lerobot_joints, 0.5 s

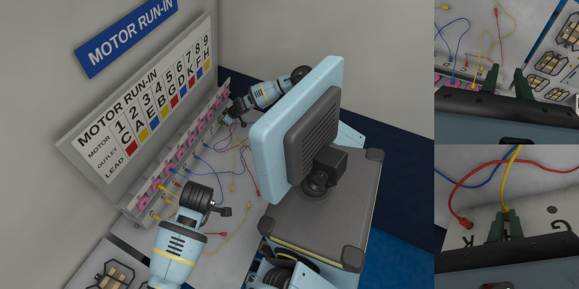R joints -51 125 41 95 70 -33 54, 584 -404 863, 48 0 -88, 0 100 0, 12. L joints 136 51 -83 127 -68 101 -93, 361 203 1144, 10 2 -100, -15 99 0, 30. Torso joints 445. Base. Camera 186 370 1910, 28 -49 -83, -87 -49 -1
{"right_j1.pos": -51.0, "right_j2.pos": 124.9, "right_j3.pos": 40.9, "right_j4.pos": 94.6, "right_j5.pos": 69.9, "right_j6.pos": -33.3, "right_j7.pos": 53.7, "right_grip.pos": 11, "left_j1.pos": 136.1, "left_j2.pos": 50.5, "left_j3.pos": -82.7, "left_j4.pos": 126.8, "left_j5.pos": -67.5, "left_j6.pos": 100.8, "left_j7.pos": -92.6, "left_grip.pos": 27, "t1.pos": 445.0, "forward.pos": 0.0, "left.pos": 0.0, "turn_left.pos": 0.0}

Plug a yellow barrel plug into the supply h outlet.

{"right_j1.pos": -52.2, "right_j2.pos": 127.3, "right_j3.pos": 41.4, "right_j4.pos": 90.6, "right_j5.pos": 73.7, "right_j6.pos": -32.0, "right_j7.pos": 50.6, "right_grip.pos": 0, "left_j1.pos": 136.0, "left_j2.pos": 50.4, "left_j3.pos": -82.8, "left_j4.pos": 126.5, "left_j5.pos": -67.7, "left_j6.pos": 100.8, "left_j7.pos": -92.8, "left_grip.pos": 27, "t1.pos": 444.9, "forward.pos": -0.1, "left.pos": 0.0, "turn_left.pos": 0.0}
